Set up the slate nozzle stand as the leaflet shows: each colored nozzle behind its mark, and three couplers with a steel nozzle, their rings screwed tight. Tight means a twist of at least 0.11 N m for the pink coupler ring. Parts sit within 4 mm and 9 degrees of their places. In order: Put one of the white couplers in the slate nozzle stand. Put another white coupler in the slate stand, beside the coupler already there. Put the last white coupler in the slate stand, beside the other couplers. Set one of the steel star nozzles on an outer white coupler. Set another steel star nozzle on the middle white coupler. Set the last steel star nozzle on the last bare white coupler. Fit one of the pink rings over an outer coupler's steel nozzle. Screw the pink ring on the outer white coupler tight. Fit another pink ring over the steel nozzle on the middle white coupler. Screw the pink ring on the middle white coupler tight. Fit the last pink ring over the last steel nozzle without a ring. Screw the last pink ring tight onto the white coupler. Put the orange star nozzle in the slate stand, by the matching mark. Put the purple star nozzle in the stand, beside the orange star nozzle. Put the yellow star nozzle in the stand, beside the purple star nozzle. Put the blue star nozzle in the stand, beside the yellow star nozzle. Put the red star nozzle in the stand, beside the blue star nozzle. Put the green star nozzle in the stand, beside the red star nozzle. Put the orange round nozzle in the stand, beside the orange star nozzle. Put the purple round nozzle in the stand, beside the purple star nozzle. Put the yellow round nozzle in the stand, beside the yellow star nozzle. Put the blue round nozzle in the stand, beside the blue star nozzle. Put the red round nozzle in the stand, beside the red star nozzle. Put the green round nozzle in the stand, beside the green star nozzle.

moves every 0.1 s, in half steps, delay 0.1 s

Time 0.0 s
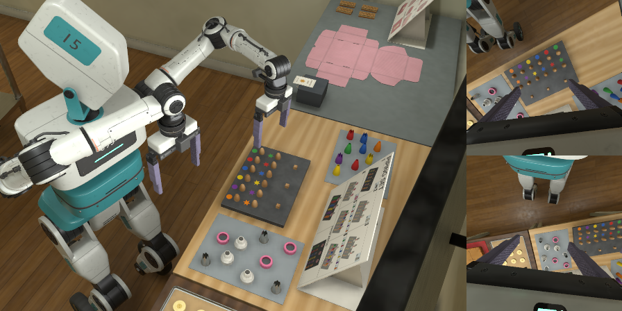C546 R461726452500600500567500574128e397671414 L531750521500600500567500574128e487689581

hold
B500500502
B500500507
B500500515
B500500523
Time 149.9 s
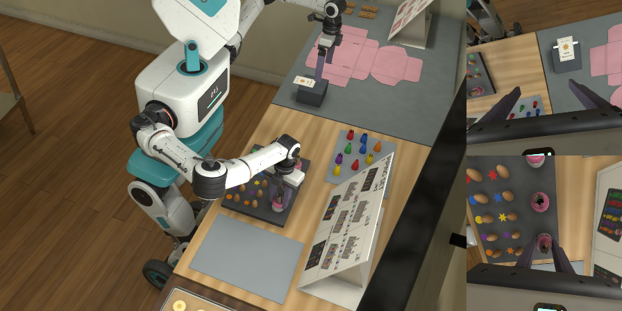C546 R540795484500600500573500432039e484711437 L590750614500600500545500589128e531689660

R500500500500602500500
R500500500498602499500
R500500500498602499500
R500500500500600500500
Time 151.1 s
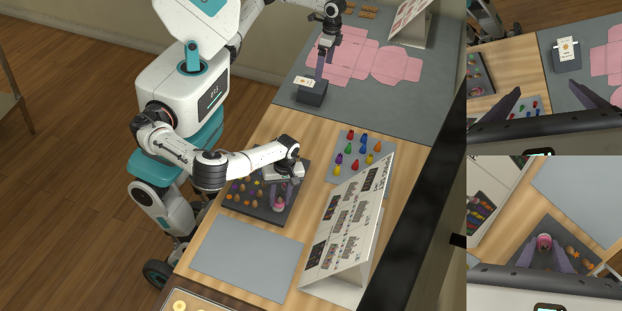C546 R540795484501600500400501497039e484705439 L590750614500600500545500589128e531689660

R498500499499594502500
R498500499499558502500
hold
hold
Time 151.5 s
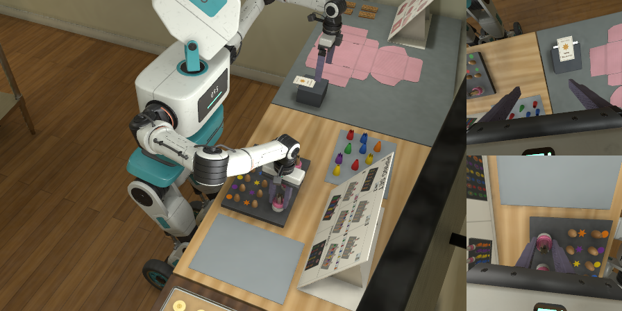C546 R540795484500600500413500549039e485702440 L590750614500600500545500589128e531689660

hold
R498500499500500500510
hold
hold
hold
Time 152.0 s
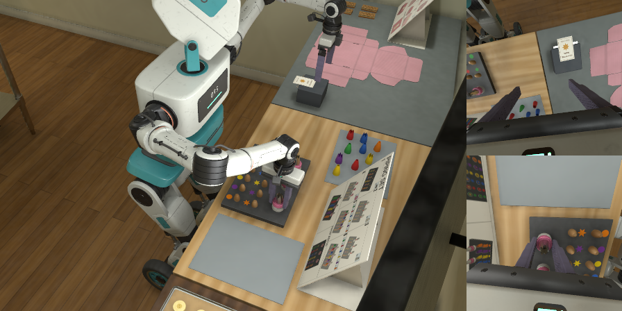C546 R540795484501600500414501550040e484702440 L590750614500600500545500589128e531689660

hold
hold
R502500501500476500500
R502500501500432500500
R500500500500404500500
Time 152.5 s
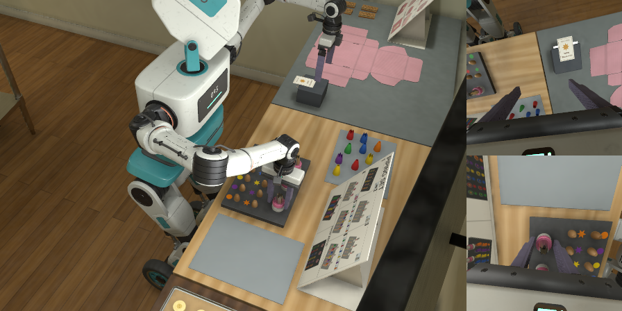C546 R539795484500600500410500543049e485702440 L590750614500600500545500589128e531689660

R500500500500396500500
R500500500500394500500
R501500498500394500500e501508498
R500500500500394500500
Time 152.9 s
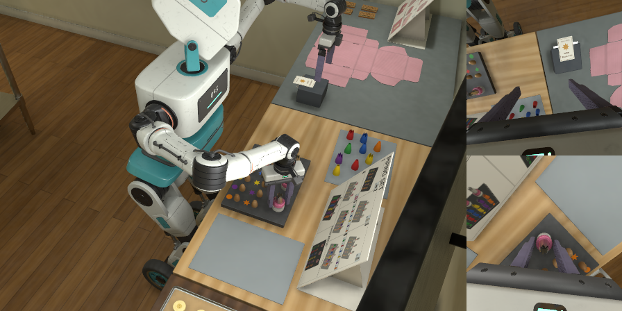C546 R539795484500600500405500468049e484706438 L590750614500600500545500589128e531689660

R500500500500396500500
R500500500500396500500
R500500500500394500500
R500500500500394500500
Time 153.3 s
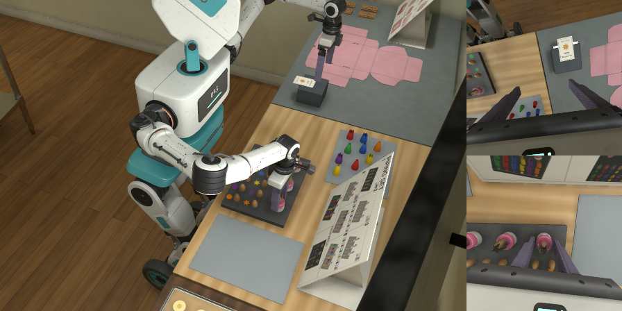C546 R540795484500600500458500409049e484708437 L590750614500600500545500589128e531689660

R500500500500394500500e502504501
R500500500500394500500
R500500500500394500500
R500500500499396502500
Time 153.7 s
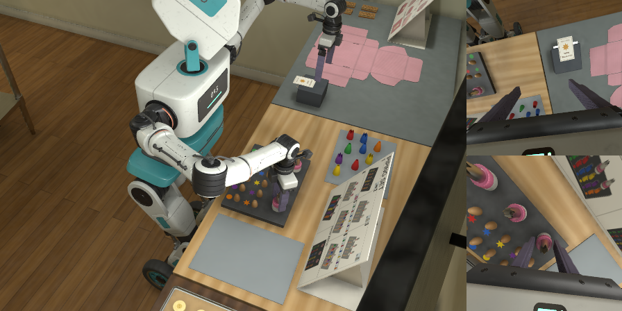C546 R540795484500600500538500408049e484709437 L590750614500600500545500589128e531689660

R500500500500396500500
R499500502500394500500
R500500500500394500500e500502500
R502500501500394500500
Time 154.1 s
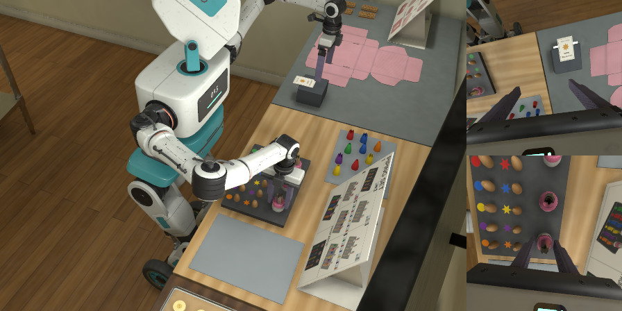C546 R539795484500600500593500464049e484712436 L590750614500600500545500589128e531689660

R500498500499394502500
R500500500499394502500
R500500500500396500500
R500500500500396500500e497502497
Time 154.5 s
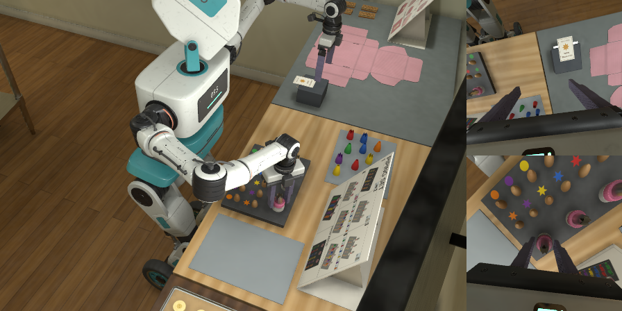C546 R540795484500600500590500544049e484713436 L590750614500600500545500589128e531690660

R500500500500394500500
R500500500499394502500
R500500500499394502500
R500500500500394500500
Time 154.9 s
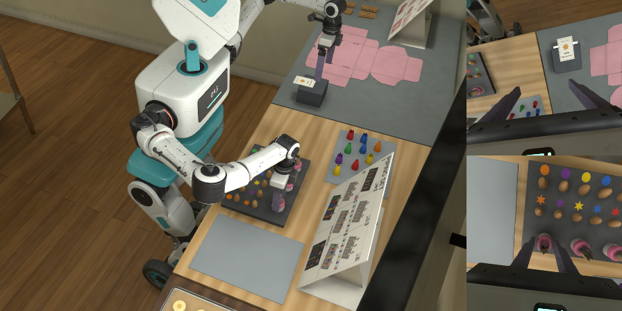C546 R540795484500600500539500592049e484714436 L590750614500600500545500589128e531689660

R500500500500396500500e500500500
R500500500500420500500
R500500500500462500500
hold
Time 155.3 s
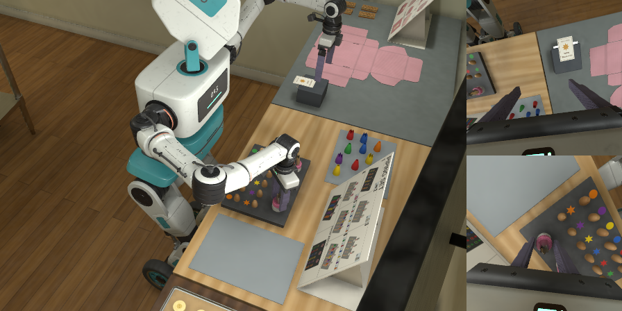C546 R540795484500600500463500593049e484715436 L590750614500600500545500589128e531689660

hold
R500500500500500500486
hold
hold
hold
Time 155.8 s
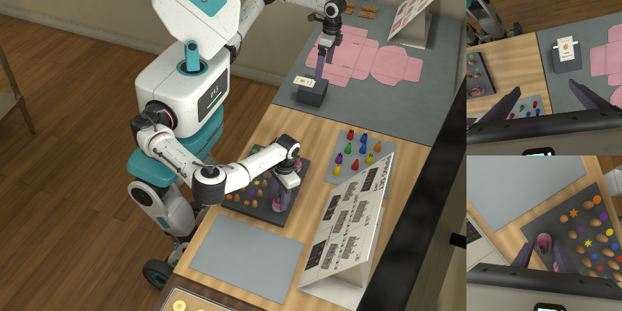C546 R540795484500600500454500589049e484715436 L590750614500600500545500589128e531689660

hold
hold
R500500500500508500500
R500500500500546500495
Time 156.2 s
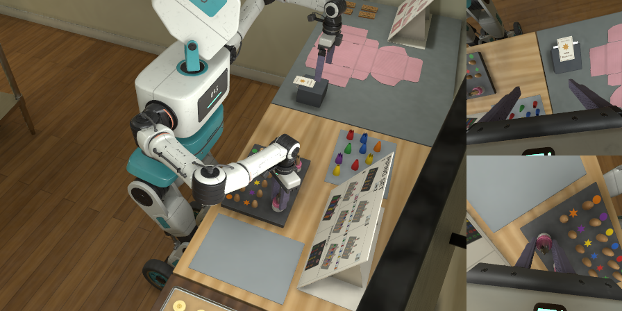C546 R540795484500600500454500589040e484715436 L590750614500600500545500589128e531689660

R500500500500586500500
R500500500500602500500
R500500500500604500500e501490503
R500500500500606500500
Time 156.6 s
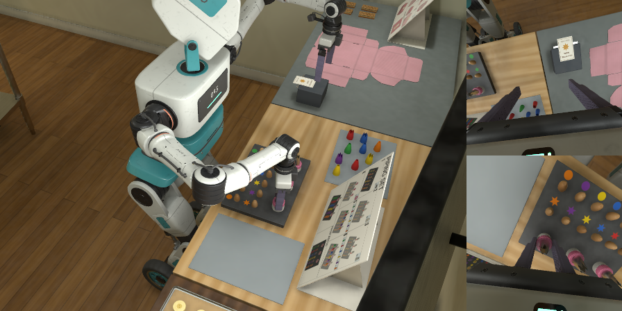C546 R540795484500600500517500599040e484715436 L590750614500600500545500589128e531689660

R500500500500606500500
R500500500500604500500
R501500498500604500500e501490503
R501500498500606500500
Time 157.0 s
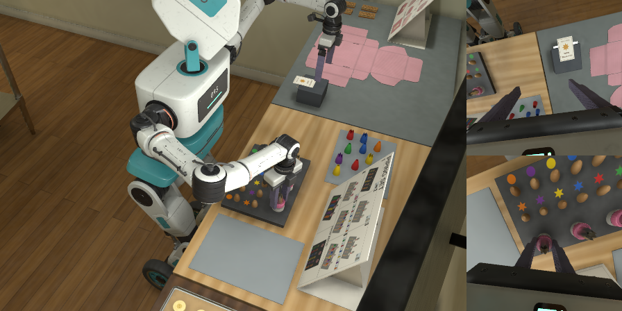C546 R540795484500600500583500555040e484714436 L590750614500600500545500589128e531689660

R500500500500606500500
R500500500500606500500
R498500499500606500500
R498500499499606502500e504490506
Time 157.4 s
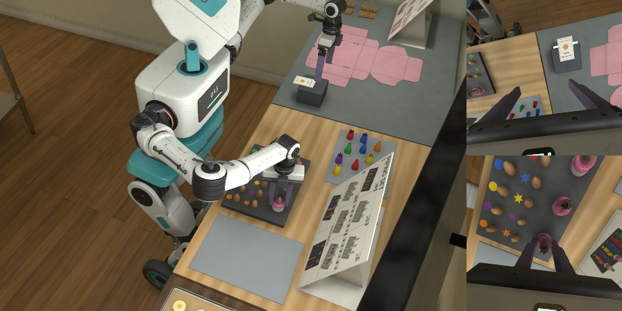C546 R540795484500600500597500477040e484712436 L590750614500600500545500589128e531689660

R498500499499606502500
R498500499500606500500
R498500499500604500500
R498500499500604500500e502488505
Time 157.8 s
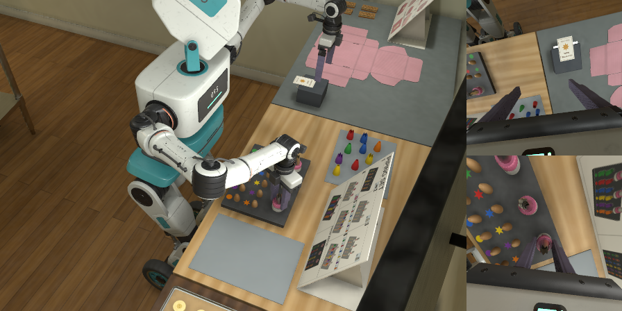C546 R540795484501600500550500413040e484711437 L590750614500600500545500589128e531689660

R498500499499606502500
R498500499499606502500
R498500499500606500500
R499500502500606500500e502486505
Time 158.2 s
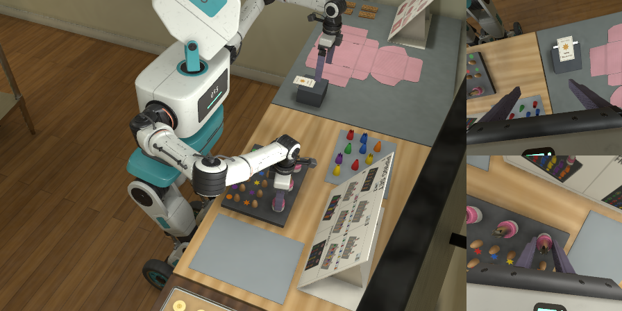C546 R540795484500600500481500402040e484709437 L590750614500600500545500589128e531690660

R499500502499604502500
R499500502499604502500
R500500500500606500500
R499500502500606500500
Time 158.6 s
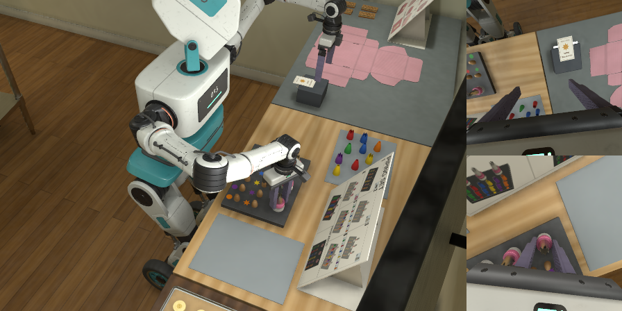C546 R540795484500600500411500455040e484706438 L590750614500600500545500589128e531689660

R499500502500606500500e502484507
R500500500500606500500
R500500500500598500500
R500500500500560500500
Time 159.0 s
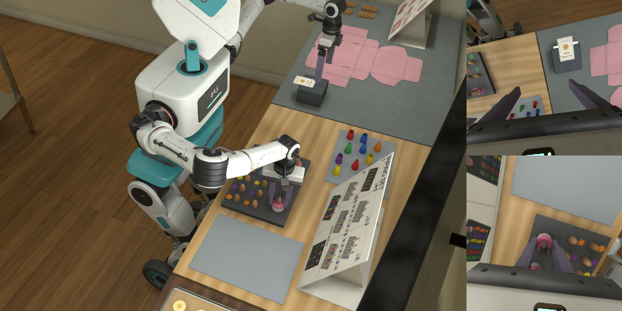C546 R540795484500600500406500534040e485703439 L590750614500600500545500589128e531689660

hold
hold
hold
R500500500500500500510
hold
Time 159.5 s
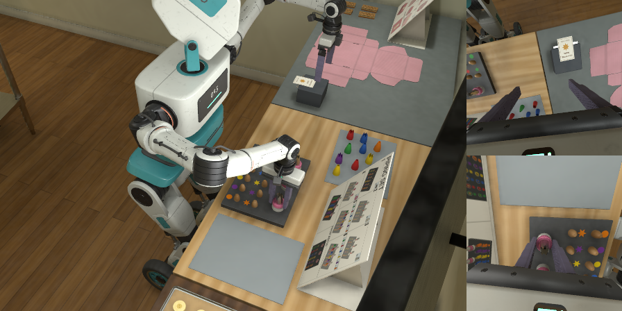C546 R540795484500600500413500549040e485703440 L590750614500600500545500589128e531689660

hold
hold
R500500500500476500500
R500500500500432500500
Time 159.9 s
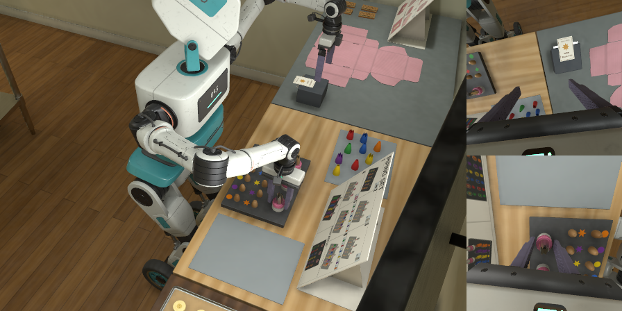C546 R540795484500600500412500547050e485703440 L590750614500600500545500589128e531689660

R500500500500404500500
R500500500500396500500
R500500500500394500500
R500500500500394500500e499506497
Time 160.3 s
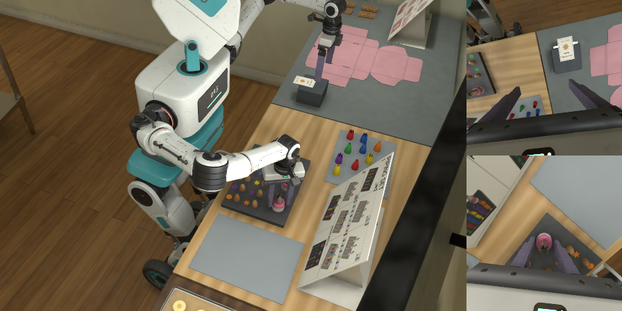C546 R540795484500600500403500477050e484705438 L590750614500600500545500589128e531689660

R500500500500396500500
R500500500500396500500
R500502500500394500500
R500500500500394500500
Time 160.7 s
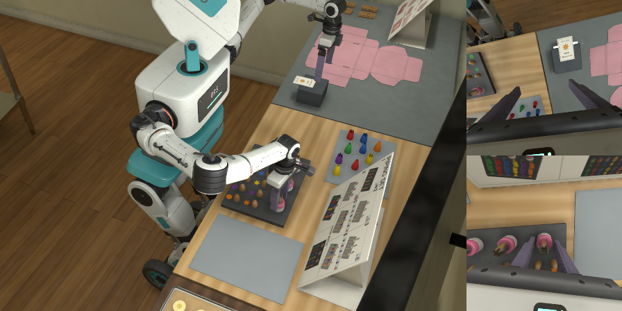C546 R540795484500600500450500413050e484708438 L590750614500600500545500589128e531690660

R500500500500396500500e499504497
R500500500500396500500
R500500500500394500500
R500500500502394501500
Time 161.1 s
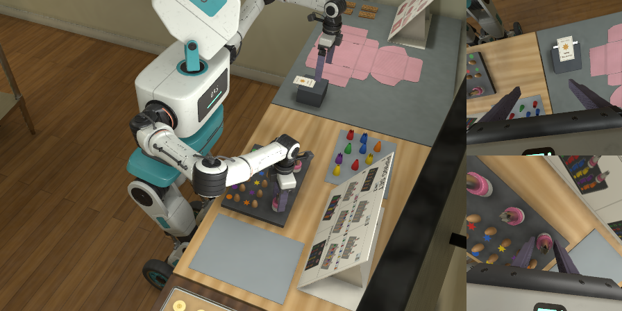C546 R540795484500600500518500402050e484709437 L590750614500600500545500589128e531689660

R500500500502394501500
R500500500500394500500e500502500
R500500500500396500500
R500500500500396500500
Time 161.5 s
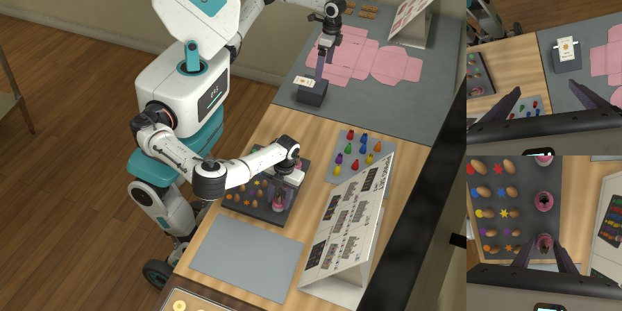C546 R540795484500600500589500455050e484711436 L590750614500600500545500589128e531690660

R500502500500394500500
R500500500500394500500
R500500500500396500500
R500500500500396500500e500500500
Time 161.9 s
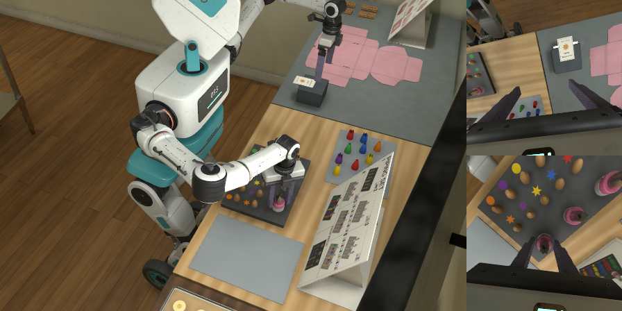C546 R540795484500600500594500534050e484713436 L590750614500600500545500589128e531690660

R500500500500394500500
R500500500500394500500
R500500500499394502500
R500500500500394500500
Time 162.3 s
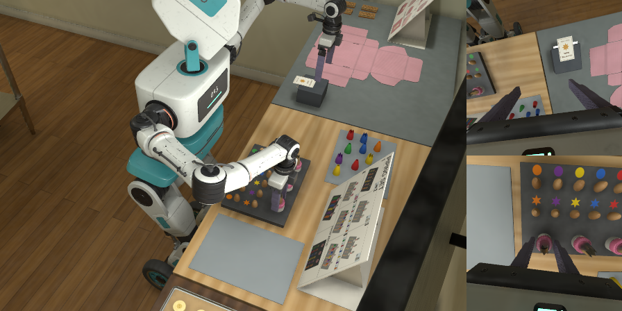C546 R540795484500600500539500592050e484714436 L590750614500600500545500589128e531689660

R500500500500396500500e500500500
R501500498500396500500
R502500501500418500500
R500500500500462500500
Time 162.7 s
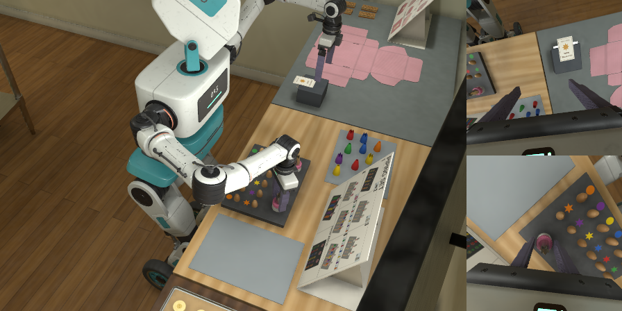C546 R540795484500600500463500593050e484715436 L590750614500600500545500589128e531689660

hold
hold
R500500500
R500500500498500499486
hold
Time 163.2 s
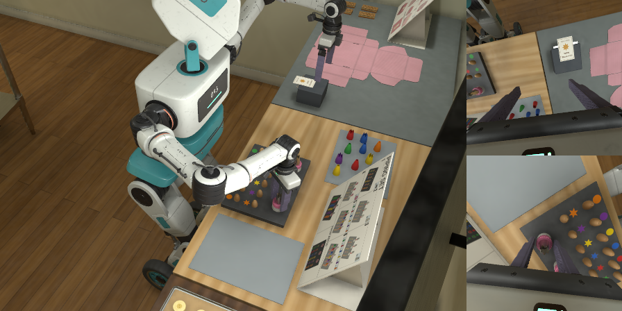C546 R540795484500600500454500589050e484716436 L590750614500600500545500589128e531689660

R500500500500500500500
hold
hold
hold
R500500500500524500494
